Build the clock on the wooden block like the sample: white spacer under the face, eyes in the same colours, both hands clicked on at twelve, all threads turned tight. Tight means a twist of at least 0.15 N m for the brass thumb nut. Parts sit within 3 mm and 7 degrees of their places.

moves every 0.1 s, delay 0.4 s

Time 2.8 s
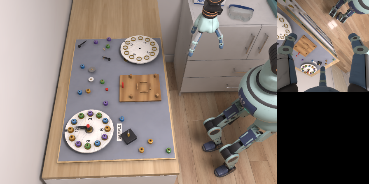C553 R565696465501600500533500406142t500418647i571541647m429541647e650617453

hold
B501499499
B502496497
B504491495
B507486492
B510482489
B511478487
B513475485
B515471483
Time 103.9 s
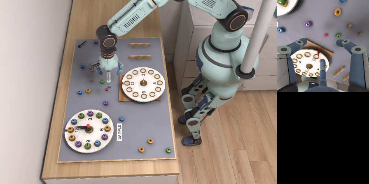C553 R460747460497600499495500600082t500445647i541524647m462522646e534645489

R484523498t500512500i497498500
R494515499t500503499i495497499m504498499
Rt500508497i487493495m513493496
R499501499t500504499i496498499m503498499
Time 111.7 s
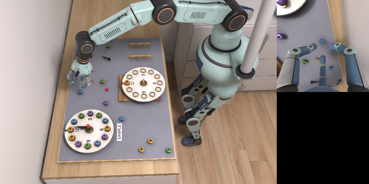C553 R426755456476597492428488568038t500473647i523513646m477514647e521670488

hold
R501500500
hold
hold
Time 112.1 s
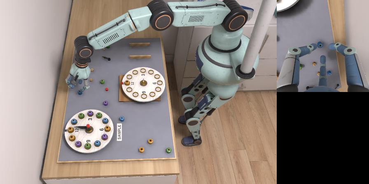C553 R424759455475597492427487566038t500473647i523513646m477514647e519677487

hold
R499506500
R497512499
R496519499
R495521498
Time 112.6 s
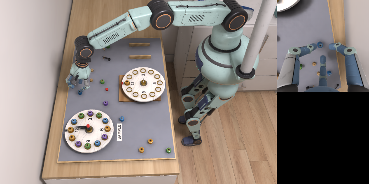C553 R424759455475597492427487567038t500473647i523513646m477514647e519676487

R495519499
R497514499
R498508499
hold
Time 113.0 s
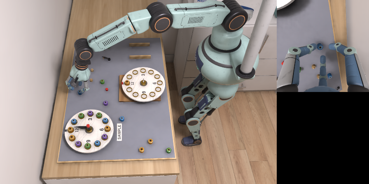C553 R423764455475597492427487567038t500473647i523513646m477514647e518682487

R500500500
hold
hold
hold
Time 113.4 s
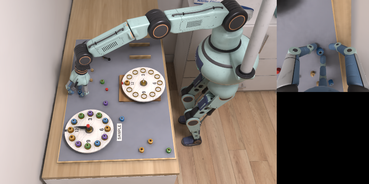C553 R422771455475597492427487567038t500473647i523513646m477514647e517689486

Rt500511500i491495500m509494500
Rt500503499i497498499m504497499
Rt500504500i497498500m503498500
Rt500504500i496498500m504497500
Rt500504500i497498500m504498500
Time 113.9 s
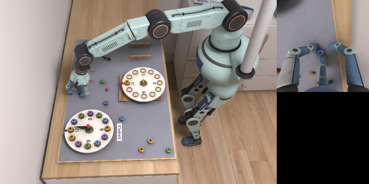C553 R422771455475597492427487567038t500473647i523513646m477514647e517689486

Rt500502500i496498500m502499500
Rt500503499i498499499m503497498
Rt500506497i495497497m507494496
Rt500509496i492495495m511492494
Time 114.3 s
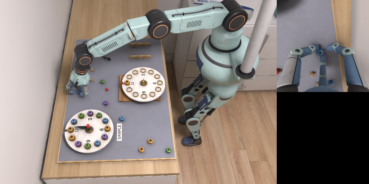C553 R422771455475597492427487567027t500479647i519511646m482511647e517689486

Rt500509496i492496496
R500497500m509491495
R500493500t500509496m507490495
R500486500i499499500m506489496
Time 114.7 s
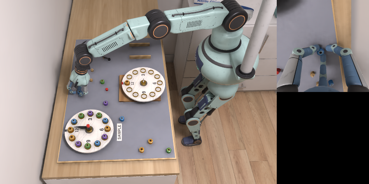C553 R422771455475597492427487567021t500481647i515508645m484511647e517689486

R502480501t500506498i502501502m503491498
R508472502
R518465505i502501501m503490497
R530466509t500507497i500500499m505490496
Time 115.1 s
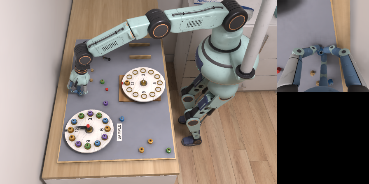C553 R422769455475597492427487567015t500482646i508505642m487512646e518688486

R542475512t500508496i498499498m506490495
R549486514m507490495
R551495515t500509496i497498499m508489494
R552500515
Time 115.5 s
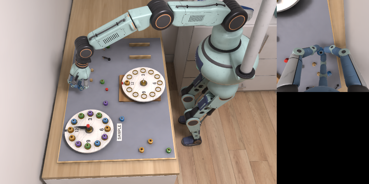C553 R425758456475596492427486567017t500481647i510506644m485511647e520673488

R552501515i499499500
R552501515
R552502515
R550505514501501499500
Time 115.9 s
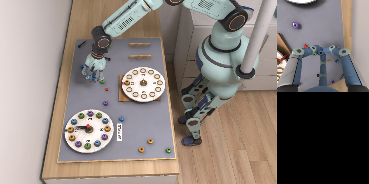C553 R445750461474596492427486567015t500481646i508505642m485510646e532646492

R546509513
R536513511m507489495
R522515507
R510512503
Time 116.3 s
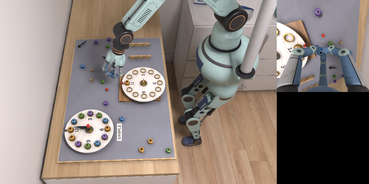C553 R468750468474596492427486566014t500481646i508504642m485510646e544631496

R503506501
hold
R500500500
Ri499500499m506488495
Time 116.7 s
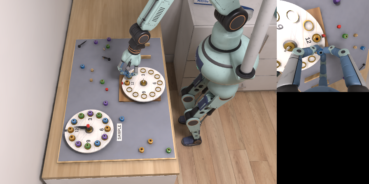C553 R484755472474596492427486567014t500481646i508504642m485510646e549626497

hold
hold
R501502501
R501505502
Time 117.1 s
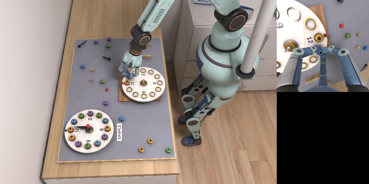C553 R485757472475597493427486567014t500481646i508504642m485510646e549627497

R501506503
R501505503
R501504503
R501504502
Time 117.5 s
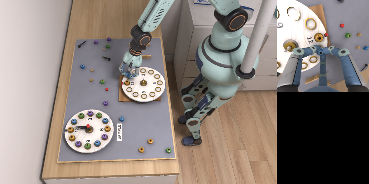C553 R485757473475597493427486567014t500481646i507504641m484510646e548627497

R500503501
R500502500
hold
hold
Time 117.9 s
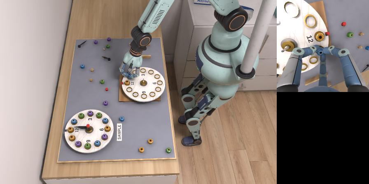C553 R485759474475597493427486567014t500481646i507504641m484510646e547628497

Rt500507497i501500500m506493496
Rt500502499i501500500m502497499
Rt500499500i501501500m499500500
Rt500497500i502502500m497501500
Rt500496500i504503501m495502501
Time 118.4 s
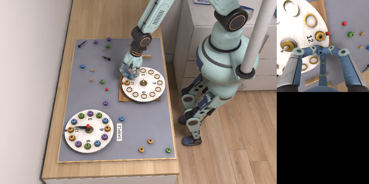C553 R485760474475597493427486567014t500481646i507504641m484510646e547628497

Rt500494500i510506503m492504501
Rt500494500i511506504m491504501
Rt500497500i510505504m492504501
Ri507503503m498501501
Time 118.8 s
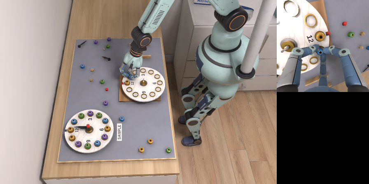C553 R485760474475597493427486567017t500479647i508505641m484510646e547628497

Rt500501500i504502501m500499500
Rm501499500
hold
hold
